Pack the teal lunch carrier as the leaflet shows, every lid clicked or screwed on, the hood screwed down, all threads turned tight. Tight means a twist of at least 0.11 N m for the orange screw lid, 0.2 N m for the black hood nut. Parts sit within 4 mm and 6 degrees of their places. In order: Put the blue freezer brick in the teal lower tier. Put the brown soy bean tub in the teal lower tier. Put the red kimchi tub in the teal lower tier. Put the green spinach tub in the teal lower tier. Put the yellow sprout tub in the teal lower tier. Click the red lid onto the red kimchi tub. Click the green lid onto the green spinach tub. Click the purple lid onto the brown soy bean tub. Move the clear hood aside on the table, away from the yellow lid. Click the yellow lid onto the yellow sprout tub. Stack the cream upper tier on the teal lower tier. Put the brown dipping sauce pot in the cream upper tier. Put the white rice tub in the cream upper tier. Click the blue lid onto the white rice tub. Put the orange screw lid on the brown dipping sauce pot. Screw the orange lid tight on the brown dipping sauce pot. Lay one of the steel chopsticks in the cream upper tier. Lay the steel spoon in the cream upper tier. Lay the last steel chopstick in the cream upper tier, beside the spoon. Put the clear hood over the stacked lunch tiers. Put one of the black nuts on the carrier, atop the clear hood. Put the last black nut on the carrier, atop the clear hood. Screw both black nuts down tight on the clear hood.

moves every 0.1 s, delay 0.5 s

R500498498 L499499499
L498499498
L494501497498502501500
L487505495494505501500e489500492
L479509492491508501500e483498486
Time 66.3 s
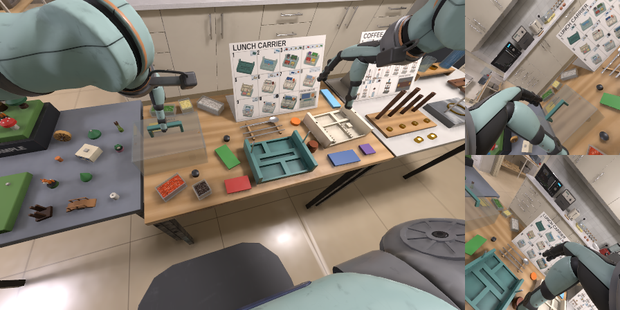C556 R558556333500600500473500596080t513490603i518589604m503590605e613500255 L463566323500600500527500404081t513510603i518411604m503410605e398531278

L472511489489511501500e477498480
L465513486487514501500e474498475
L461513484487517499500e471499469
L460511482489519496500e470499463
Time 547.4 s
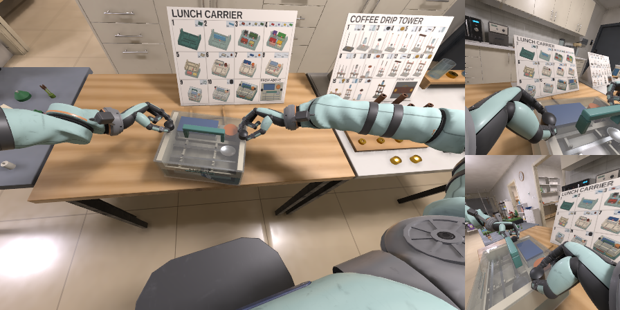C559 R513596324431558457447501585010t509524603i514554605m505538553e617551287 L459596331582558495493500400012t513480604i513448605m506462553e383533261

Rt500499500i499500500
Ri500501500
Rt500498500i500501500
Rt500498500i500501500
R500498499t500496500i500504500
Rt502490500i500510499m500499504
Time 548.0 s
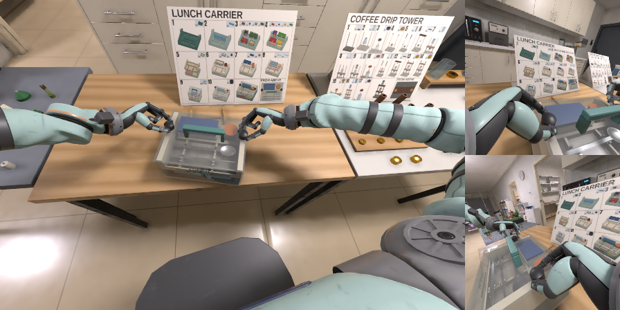C559 R513596324432558456447502585010t509524603i514555606m505538553e617551287 L459596330581558495493500400012t513480604i513448605m506462553e383533261

Rt503492501i499508500m500498506
Rt503495501i499504500m500499506
Rm500500505
Rm500500504
Lt501483495
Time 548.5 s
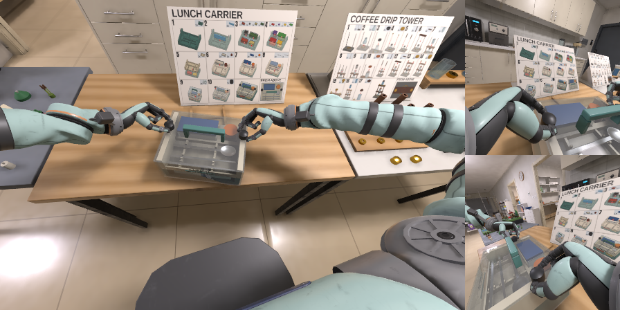C559 R513596324431558456447501585015t509520603i514558606m505538553e617551287 L460596330582558495493500400012t513480604i513448605m506462553e383533261

Rm500500501
hold
Lt501485496i502512496
Lt500494499i501505499
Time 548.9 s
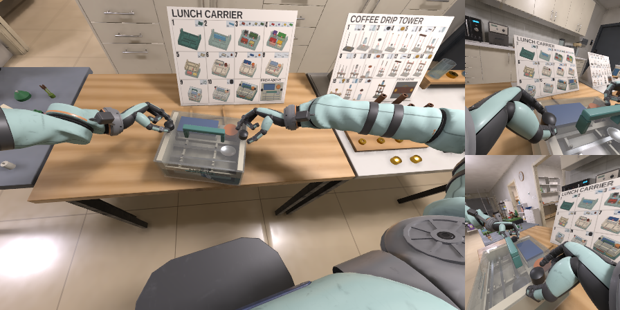C559 R513596324431558457448501585026t512512604i513566606m505536560e617551287 L460596330582558495493500400012t513480604i513448605m506462553e383533261

Lt500501500i500499500
Lt500501500i500499500
Lt500501500i500498500
Lt500502500i500498500
L500499499t500504500i500495500
Lt500509500i500489500m500501504
Lt500506500m500500505
Lt500502500m500500505
Lm500500505
Li500499500m500501504
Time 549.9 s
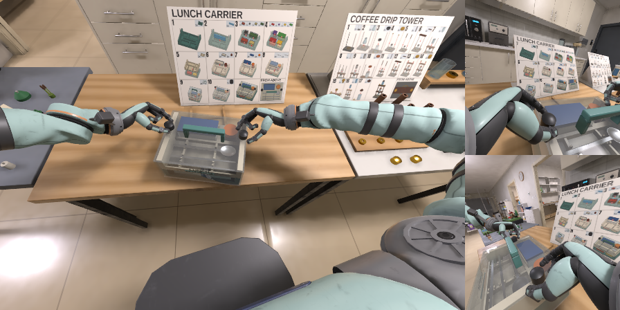C559 R513596324431558457448501585026t512512604i513565606m505536562e617551287 L460596330581558494493500400016t513483605i513445605m506462553e383533261

hold
hold
Lm500500501
hold
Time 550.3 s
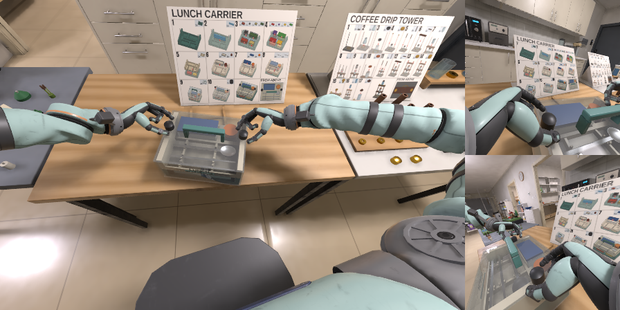C559 R513596324431558457448501585026t512512604i513565606m505536562e617551287 L460596331581558494493500400028t513489605i513435605m506463558e383533261

hold
L500498498
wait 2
R499490499501501501500 L499490498
R500481499t501498500i500503500 L499480498t500502500i500497500
R503474498t501493500i500508500 L498474497t500508500i500491500
R508472498t501491500i500510500 L494471494t500509500i500491500
R520473498t500493500 L483472486
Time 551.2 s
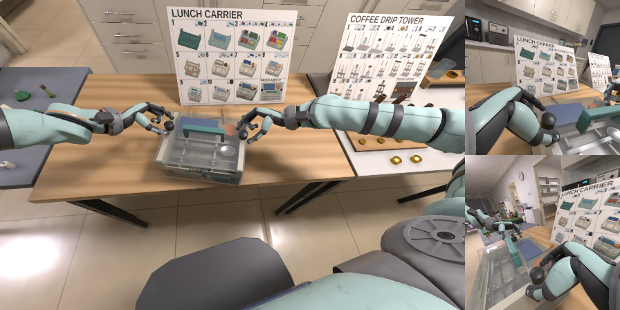C559 R513596324431558457448501585026t512512604i513565606m505536562e617551287 L459596330581558494493500400027t513488605i513434605m506464562e383533261

R532476498t500496500 L474475480
R535479497 L472478479
R533482496499500500500e510483475 L474482480
R529485497e509494478 L476485482
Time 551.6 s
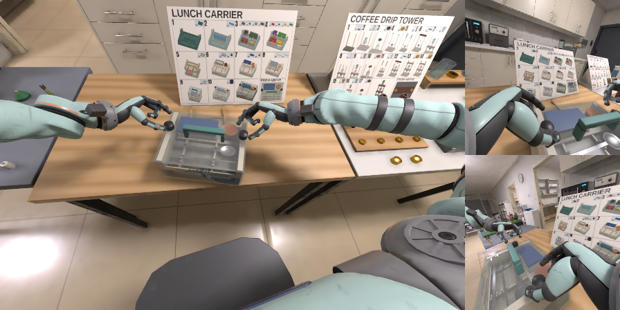C559 R514589324430558458448500586029t513510605i513569606m505536562e618547286 L459589330581558495493500400031t513490605i513430605m506464562e384527259

R524488498e508501482 L480487486e495491481
R519490498e506504486 L486490490e495497486
R510494498e503505494 L493495494
R503497498e500502500
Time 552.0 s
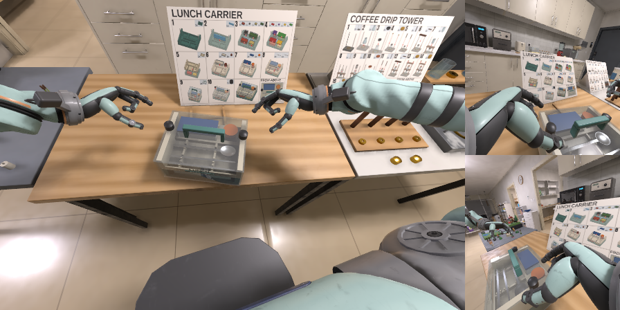C559 R526579324430558458449500586040t513503605i513576606m505536562e623537276 L449579323582558495494501400041t513497605i513424605m506464562e381514249

Re500499500 L499499499
hold
hold
hold
